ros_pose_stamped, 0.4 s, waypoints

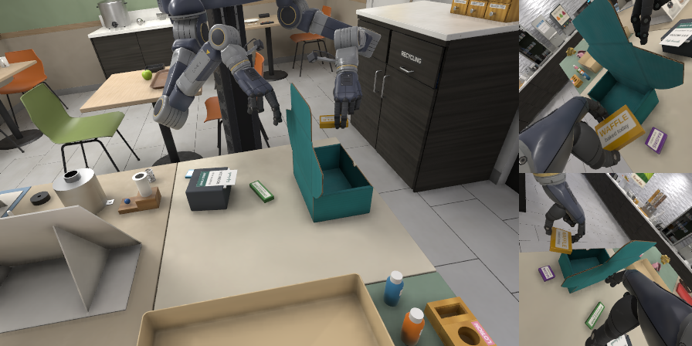R 463 -151 998, 0 -1 -100, 96 26 0, 96, tips 15 -12 123, 23 106 124, 6 106 125, -10 40 66, -21 39 60. L 548 66 944, -1 0 -100, -79 61 1, 53, tips 14 -8 125, 23 -76 125, 7 -76 125, -10 -43 56, -22 -42 51. Base. Camera 1210 -513 1363, -76 33 -57, 46 88 -11
right_pose: {position: {x: 0.4626, y: -0.1506, z: 0.9976}, orientation: {x: 0.606, y: 0.795, z: -0.003, w: 0.001}}
right_gripper: {position: 0.0960}
right_thumb: {thumb_x: 0.0150, thumb_y: -0.0123, thumb_z: 0.1230}
right_index: {index_x: 0.0232, index_y: 0.1056, index_z: 0.1243}
right_middle: {middle_x: 0.0059, middle_y: 0.1063, middle_z: 0.1253}
right_ring: {ring_x: -0.0098, ring_y: 0.0402, ring_z: 0.0663}
right_little: {little_x: -0.0213, little_y: 0.0390, little_z: 0.0601}
left_pose: {position: {x: 0.5484, y: 0.0664, z: 0.9439}, orientation: {x: 0.439, y: -0.898, z: -0.002, w: 0.003}}
left_gripper: {position: 0.0532}
left_thumb: {thumb_x: 0.0142, thumb_y: -0.0076, thumb_z: 0.1245}
left_index: {index_x: 0.0234, index_y: -0.0760, index_z: 0.1253}
left_middle: {middle_x: 0.0067, middle_y: -0.0758, middle_z: 0.1251}
left_ring: {ring_x: -0.0100, ring_y: -0.0426, ring_z: 0.0558}
left_little: {little_x: -0.0220, little_y: -0.0416, little_z: 0.0507}
base: {forward: 0.0000, left: 0.0000, turn_left: 0.000}

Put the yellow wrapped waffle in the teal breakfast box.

right_pose: {position: {x: 0.4624, y: -0.1512, z: 0.9973}, orientation: {x: 0.606, y: 0.795, z: -0.003, w: 0.001}}
right_thumb: {thumb_x: 0.0149, thumb_y: -0.0120, thumb_z: 0.1231}
right_middle: {middle_x: 0.0054, middle_y: 0.1063, middle_z: 0.1253}
right_ring: {ring_x: -0.0099, ring_y: 0.0402, ring_z: 0.0662}
right_little: {little_x: -0.0209, little_y: 0.0386, little_z: 0.0594}
left_pose: {position: {x: 0.6326, y: -0.0362, z: 0.9001}, orientation: {x: 0.341, y: -0.940, z: 0.006, w: -0.005}}
left_gripper: {position: 0.0385}
left_thumb: {thumb_x: 0.0156, thumb_y: -0.0199, thumb_z: 0.1243}
left_index: {index_x: 0.0244, index_y: -0.0700, index_z: 0.1243}
left_middle: {middle_x: 0.0066, middle_y: -0.0706, middle_z: 0.1240}
left_ring: {ring_x: -0.0105, ring_y: -0.0421, ring_z: 0.0564}
left_little: {little_x: -0.0217, little_y: -0.0416, little_z: 0.0506}
base: {forward: -0.0001, left: -0.0002, turn_left: 0.000}
